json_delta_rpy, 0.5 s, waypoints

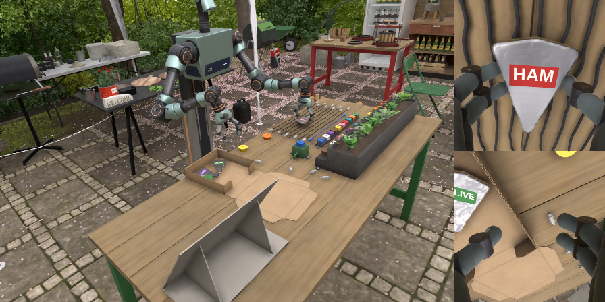R 432 -300 149, 30 14 -94, 37 90 25, 59, tips 0 -38 146, 12 37 147, -12 37 147. L 563 279 47, 0 0 -100, -100 8 0, 60, tips 0 42 145, 12 -38 147, -12 -31 147. Base. Camera 1305 -1395 832, -56 67 -48, 79 61 -8

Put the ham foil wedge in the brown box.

{"right": {"position": {"x": -0.2, "y": 0.1, "z": 0.0}, "rotation": {"roll": 0.1, "pitch": 0.0, "yaw": 0.0}, "thumb": {"thumb_x": 0.0, "thumb_y": 0.1, "thumb_z": 0.0}, "middle": {"middle_x": 0.0, "middle_y": 0.3, "middle_z": 0.0}}, "left": {"position": {"x": 18.3, "y": -47.9, "z": 67.9}, "rotation": {"roll": 0.0, "pitch": 0.0, "yaw": 21.3}, "grip": 0.36, "thumb": {"thumb_x": 0.0, "thumb_y": -9.1, "thumb_z": -0.8}, "index": {"index_x": 0.0, "index_y": 6.6, "index_z": -0.7}, "middle": {"middle_x": 0.0, "middle_y": 7.9, "middle_z": -1.7}}, "base": {"forward": -0.1, "left": -0.3, "turn_left": 0.0}}
